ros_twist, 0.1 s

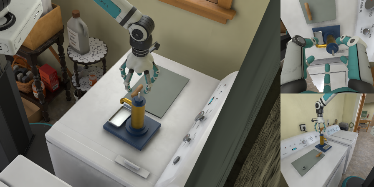R 673 -134 271, 0 0 -100, 10 -100 0, 86, tips 0 -51 147, 49 -16 146, 30 41 146, -29 41 146, -48 -15 146. Base. Camera 791 -1041 1190, -8 68 -73, 98 17 5

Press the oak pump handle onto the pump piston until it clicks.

twist: {linear: {x: -0.028, y: 0.090, z: -0.046}, angular: {x: -0.01, y: 0.02, z: 0.75}}
gripper: {position: 0.103}
thumb: {thumb_x: 0.000, thumb_y: -0.014, thumb_z: 0.000}
index: {index_x: 0.012, index_y: -0.002, index_z: 0.000}
middle: {middle_x: 0.000, middle_y: 0.000, middle_z: 0.000}
ring: {ring_x: -0.009, ring_y: 0.008, ring_z: 0.001}
little: {little_x: 0.000, little_y: 0.000, little_z: 0.000}
cmd_vel: {linear: {x: 0.000, y: 0.000}, angular: {z: 0.00}}
